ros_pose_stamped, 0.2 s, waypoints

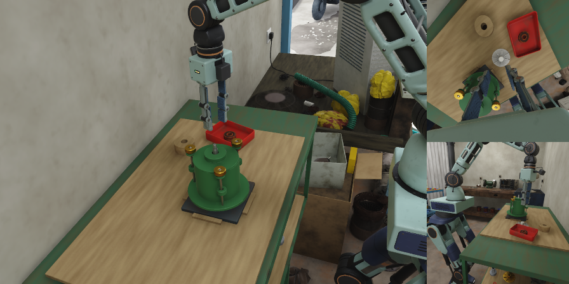R 551 -41 170, 0 0 -100, -38 -92 -1, 44. Base. Camera 203 735 683, 35 -75 -57, -92 -37 -7
pose: {position: {x: 0.5510, y: -0.0406, z: 0.1696}, orientation: {x: -0.981, y: 0.194, z: -0.001, w: 0.002}}
gripper: {position: 0.0436}
base: {forward: 0.0000, left: 0.0000, turn_left: 0.000}

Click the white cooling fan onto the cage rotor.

pose: {position: {x: 0.5507, y: -0.0496, z: 0.1238}, orientation: {x: -0.999, y: 0.036, z: -0.002, w: 0.001}}
base: {forward: 0.0000, left: -0.0001, turn_left: 0.000}
